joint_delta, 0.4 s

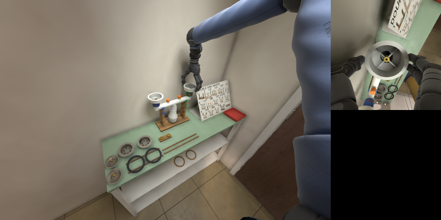R joints 129 24 -147 80 -58 41 -75, 916 -320 322, 0 1 -100, -81 -58 0, 111, tips 0 -67 176, 15 66 178, -15 66 178. Torso joints 731. Base. Head -8 38. Camera 144 -17 719, 78 -10 -62, -13 -99 0

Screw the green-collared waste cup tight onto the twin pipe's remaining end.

R503500499506502497065499t500500500i500500500 T499 E501500
